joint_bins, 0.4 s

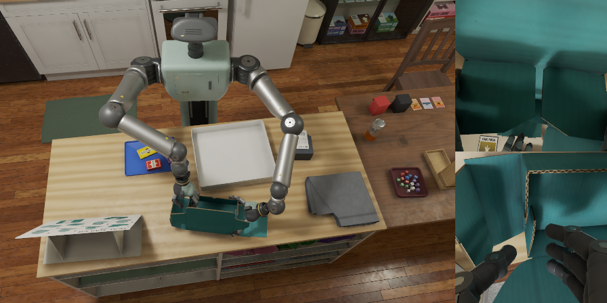R joints 110 19 -114 95 -62 -3 82, 631 -55 117, 37 6 -93, 7 99 9, 32, tips 0 -26 145, 23 24 146, 0 24 146, -23 24 146. L joints 91 33 -120 60 -29 56 -43, 663 155 40, -6 -75 -66, 100 -8 0, 126, tips 0 88 137, 23 -77 145, 0 -83 140, -23 -83 140. Torso joints 685. Base. Camera 1189 32 1584, -49 7 -87, 6 100 4

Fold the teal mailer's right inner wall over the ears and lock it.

124 224 135 165 185 161 94 76 128 128 128 128 128 128 128 129 128 128 128 128 128 128 128 127 128 129 128 255 128 128 128 128 128 128 128 128 128 128 128 128 127 128 128 128
